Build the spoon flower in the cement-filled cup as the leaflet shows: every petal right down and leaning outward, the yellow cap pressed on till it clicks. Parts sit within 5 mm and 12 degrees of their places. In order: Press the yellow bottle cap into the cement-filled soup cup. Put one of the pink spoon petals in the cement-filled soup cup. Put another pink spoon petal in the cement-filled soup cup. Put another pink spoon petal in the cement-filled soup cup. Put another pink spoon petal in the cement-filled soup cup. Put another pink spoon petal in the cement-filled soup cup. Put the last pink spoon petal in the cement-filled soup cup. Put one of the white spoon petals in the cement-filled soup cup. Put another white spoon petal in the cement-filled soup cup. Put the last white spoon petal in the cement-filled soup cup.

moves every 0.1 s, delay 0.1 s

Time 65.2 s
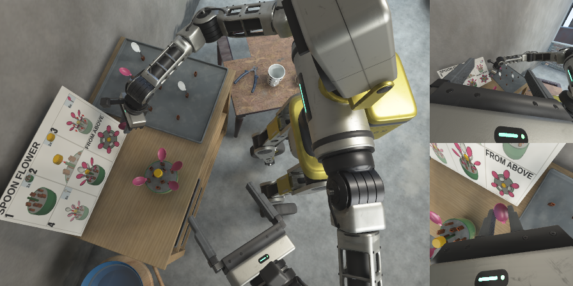C572 R426742338456588480457499590027e497693403 L503634266448516584585519549110e576678201

R523488453499471500500
R522488454499472500500
R522489454499473500500
R523489454500474501500
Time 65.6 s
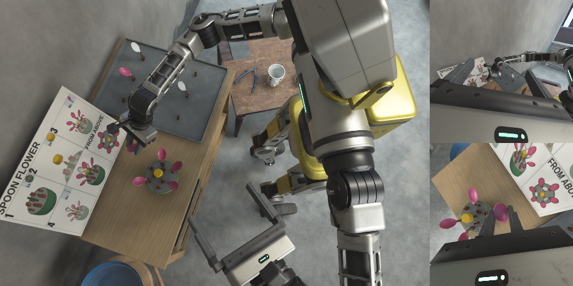C572 R436737317469587462423500564027e495691396 L503634266448516584585519549110e576678201

R523489454500476501500
R523492454499478500500
R522502456499480500500
R519512461500484500500
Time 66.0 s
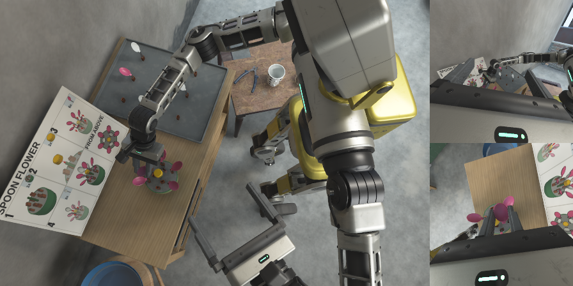C572 R446732296484587453405500531027e493689383 L503634266448516584585519549110e576678201

R513520475500490500500
R506523488499495500500
R501515497
R501505500
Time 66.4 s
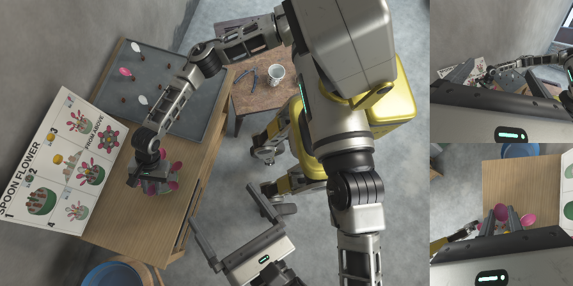C572 R451740284493587451401500514027e495692372 L503634266448516584585519549110e576678201

R500500500
hold
hold
R500504501
